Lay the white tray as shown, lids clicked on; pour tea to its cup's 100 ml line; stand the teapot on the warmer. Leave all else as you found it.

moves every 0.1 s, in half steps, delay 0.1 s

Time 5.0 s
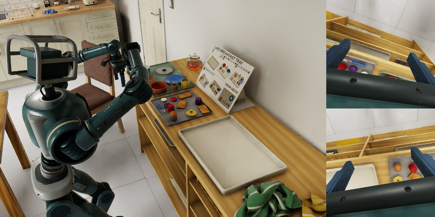C533 R458674556500600499456501590110e469631483 L425695621501600496454504589110e352661634

L508496498e510494499
L502498500502500500500e502496500
L500500500
hold
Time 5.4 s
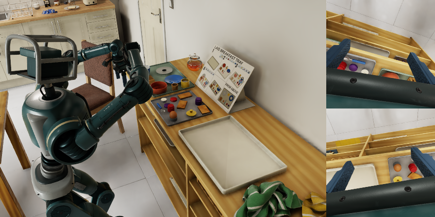C533 R458674556500600499456501590110e469631483 L427694621500600500455500589110e355659634

hold
R524490480505496495500
R548482455509494487500
R573476432512492482500
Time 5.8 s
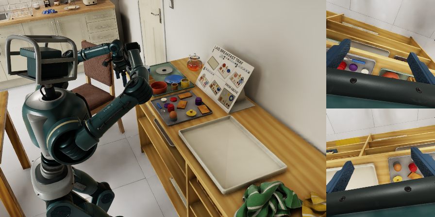C533 R460674555502600500455500589110e469631481 L427694621500600500455500589110e355659634

R586478418513488480500
R593482412515488478500
R595488410515488478500e513512379
R597494409512488476500
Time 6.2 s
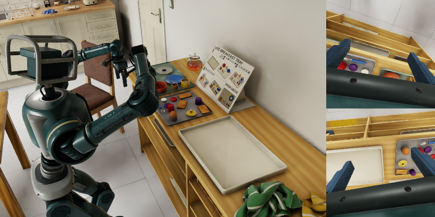C533 R474670541513599510449498586110e475631459 L427694621500600500455500589110e355659634

R591502413512488476500
R575508429512492481500
R555508449508494483500
R528504474
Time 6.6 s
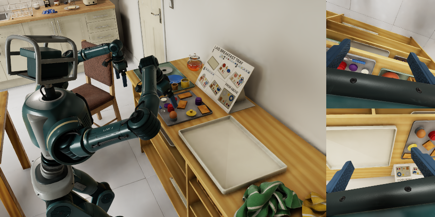C533 R496669520529593523441499581110e476637436 L427694621500600500455500589110e355659634

R510502491
hold
hold
R478516520501512512460
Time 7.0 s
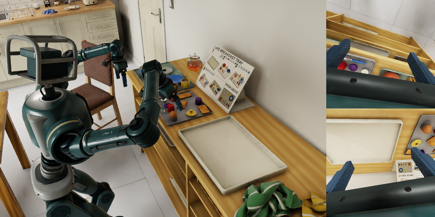C533 R500670517533591524440500580110e476640432 L427694621500600500455500589110e355659634

R456532544502526524460
R434554566503538536460e515496566
R423568578503546543460e516502579
R417580579499548544460e516512587
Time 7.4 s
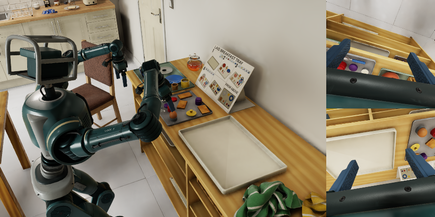C533 R491676525522595521455491589087e478639440 L427694621500600500455500589110e355659634

R417584579496548540460
R421588578493546539460
R422590576493546537467
R426592573490546535500
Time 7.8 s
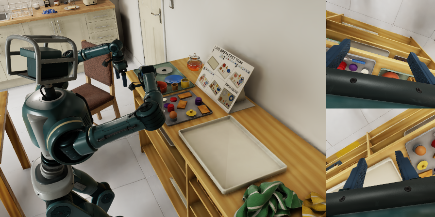C533 R474694542499599514492486599051e480643460 L427694621500600500455500589110e355659634

R430592567488544534500
R444578556488536528500
R458558539490526519500
R478530520494514510500
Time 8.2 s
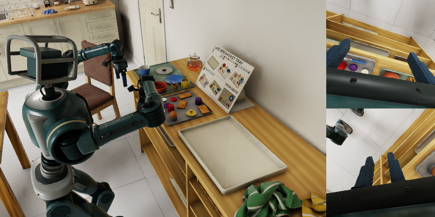C533 R459713556479597509525497597027e480654477 L427694621500600500455500589110e355659634

R493510506
hold
hold
hold
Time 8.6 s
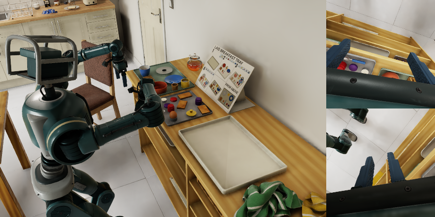C533 R456717559475597508531501595027e479657481 L427694621500600500455500589110e355659634

hold
B500501500
B502503500
B504506499
B505510499
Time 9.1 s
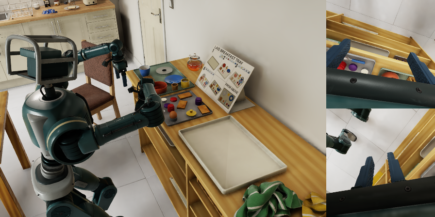C533 R457717559476597508531500595027e479657481 L427694622500600500455500589110e355659634

B507513499
B509516499
B510519498
B512522498
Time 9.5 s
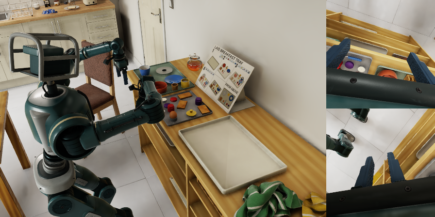C533 R457717565476597508531500595027e479657487 L427694627500600500455500589110e356659640

B513525498
B515527497
B516530497
B517532497
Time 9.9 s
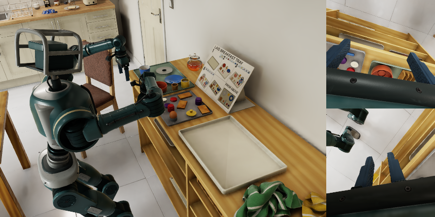C533 R458717577476597508532500595027e479657498 L429694640500600500456500590110e357659652

B518534497
B519535497
B520537497
B521538496
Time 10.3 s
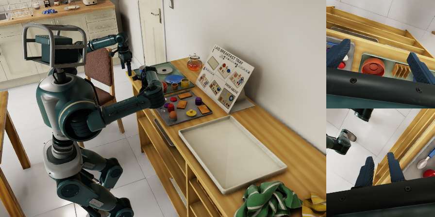C533 R459717591476597508533500594027e480657513 L430694654500600500457500590110e359659668

B522539496
B522539496
B521540497
B521540497
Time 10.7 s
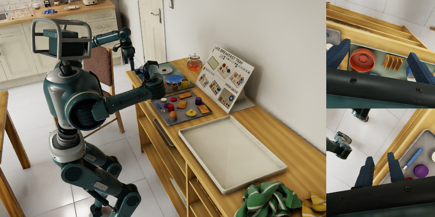C533 R461717612476597509534500594027e481657531 L433694675500600500458500591110e362659688

B522540496
B522539496
B521538496
B520537497
